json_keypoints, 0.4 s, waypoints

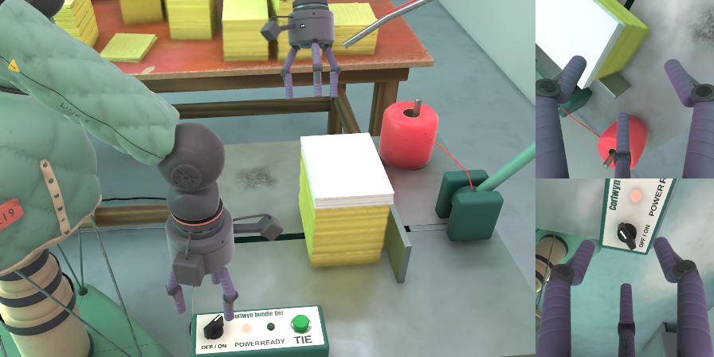R 573 50 108, 1 0 -100, 100 -1 1, 65. L 453 453 211, 37 -38 -85, -91 -32 -26, 83. Camera 954 -261 705, -51 59 -62, 76 65 -1
{"right": {"points": [572.8, 50.3, 228.3, 530.7, 50.4, 108.1, 616.2, 49.5, 108.6]}, "left": {"points": [408.0, 498.4, 312.5, 405.9, 436.9, 197.4, 499.8, 469.4, 224.4]}}

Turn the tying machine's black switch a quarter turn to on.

{"right": {"points": [573.3, 50.8, 249.9, 524.5, 50.3, 129.8, 622.6, 49.4, 130.0]}, "left": {"points": [408.9, 497.5, 312.1, 406.6, 436.6, 196.7, 500.6, 468.9, 223.7]}}
